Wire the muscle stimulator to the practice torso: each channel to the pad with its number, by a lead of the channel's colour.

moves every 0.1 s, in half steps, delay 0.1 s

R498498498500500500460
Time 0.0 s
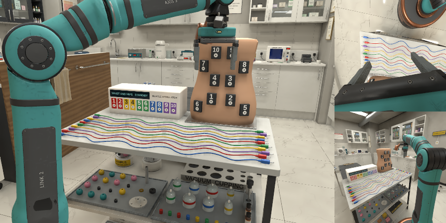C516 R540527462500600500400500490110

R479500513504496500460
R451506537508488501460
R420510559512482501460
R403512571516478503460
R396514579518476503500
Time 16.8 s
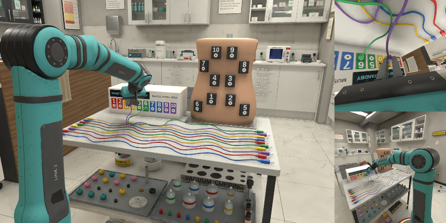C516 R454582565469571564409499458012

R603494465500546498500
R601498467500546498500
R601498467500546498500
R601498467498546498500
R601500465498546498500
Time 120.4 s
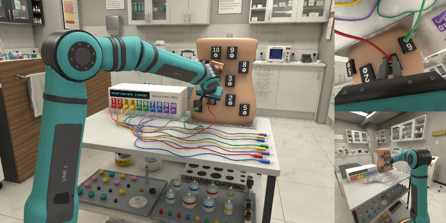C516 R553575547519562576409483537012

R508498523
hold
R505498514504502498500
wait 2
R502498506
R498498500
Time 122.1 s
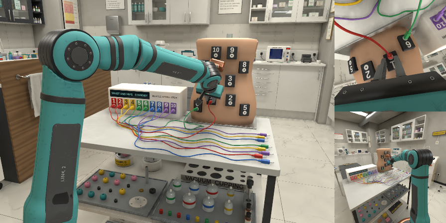C516 R553570542521561576409483539021

R514454391498524498500
R534470388498536498500
R546486391496544496500
R550490391496546496500
R549492393494546496500
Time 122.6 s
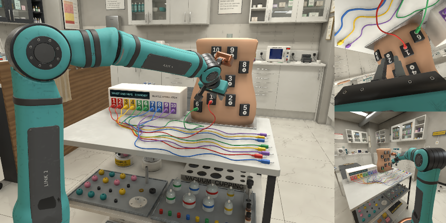C516 R559564519539561569420485558021

R551494395494546496500
R551500405494546496500
R550506417494546496500
R551512433494548496500
R552518447494548496500
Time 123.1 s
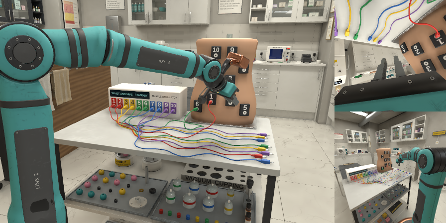C516 R570564498561562548446489583021

R551528465494546498500
R552534480494546498500
R552542498494546498500
R553546514494548498500
R552552528492548497500
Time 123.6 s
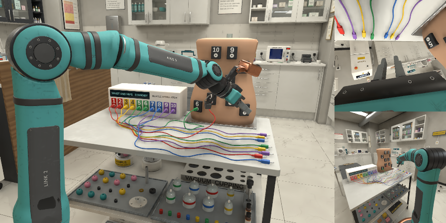C516 R582572492575563521479493597021

R550558538492546497500
R549560543494546498500
R547560545494544500500
R541556541496542500500
R536548535496536500500
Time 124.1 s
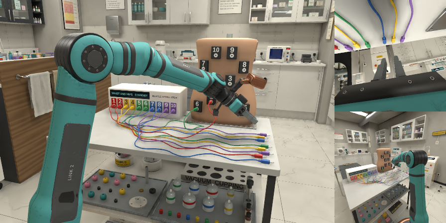C516 R595587503576563487518498598021

R524534524496526500500
R515520515498516500500
R506508506498508500500
R502502500500504500500
hold
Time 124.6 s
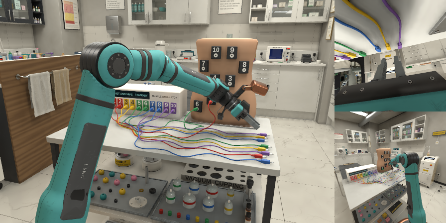C516 R599593506574563476531500595021

hold
R498496498
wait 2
R513522493
R525546488500502500500
R525558488
R513546493
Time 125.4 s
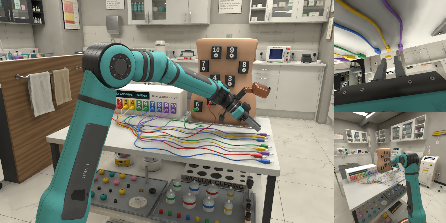C516 R601596505574563475532500595021

R500522496
R498506498
hold
R500498498500500500479
hold
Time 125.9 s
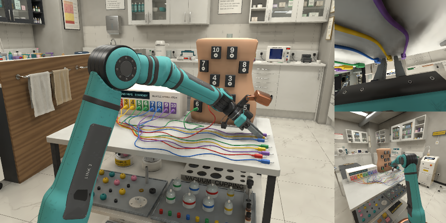C516 R603603505574563475532500595021

hold
R498496498
R496490500500498500500
R490460501496490502500
R482426505490478503500
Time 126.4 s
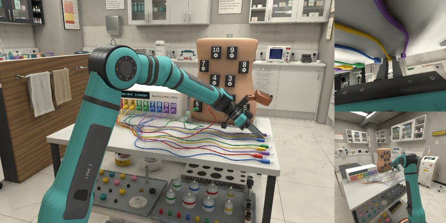C516 R603602505574563475532500595012

R472400504486468503500
R462396501484462503500
R456402499482460503500
R452408497482460501500
R452414497482460499500
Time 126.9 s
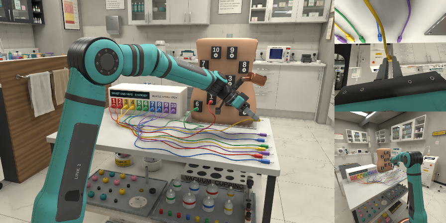C516 R595581506577562487505514599012

R452418497482460499500
R450424503482458499500
R449432507480458497500
R447442514482458495500
R447452518482460493500
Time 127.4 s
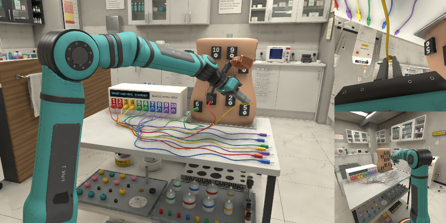C516 R584564507580560504474529592012

R446460524482460493500
R446468530483460491500
R443476536485458491500
R441482540485458489500
R441486542487458489500
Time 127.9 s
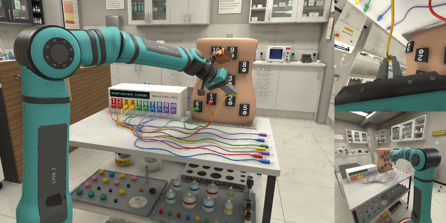C516 R570557515580556523447546571012

R441492544487460487500
R441492544487460487500
R439492546489458485500
R439492548489458485500
R443492548491460485500
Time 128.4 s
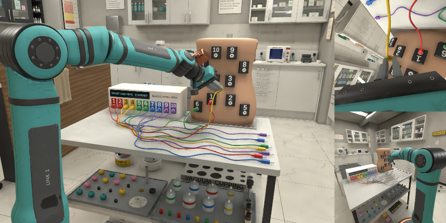C516 R558555525575551541434558548012

R458494557493464485500
R475496568495470488500
R494500564497480492500
R505498548498488496500
R504496524
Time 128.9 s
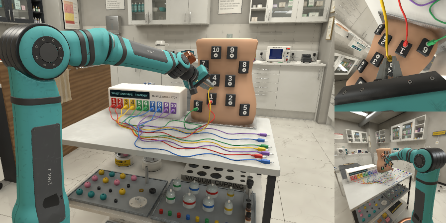C516 R552555540569547556431567528012

R501496508
hold
hold
hold
R502486504
R503476510500498500500
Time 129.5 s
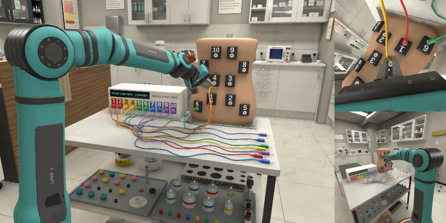C516 R552555541568547557431567528012

R505478516
R507488519
R508494523
R508496525
R508498523
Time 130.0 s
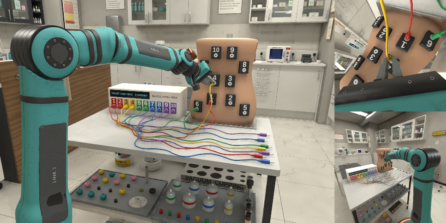C516 R554552545567547557431567527012

R507496519
R507496519
R507496521
R508496523
R508496523502500498500
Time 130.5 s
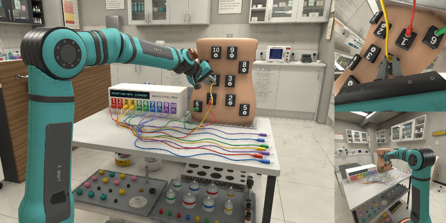C516 R556552550568547557431567527012

R507496519
hold
hold
R504496504
R500496498
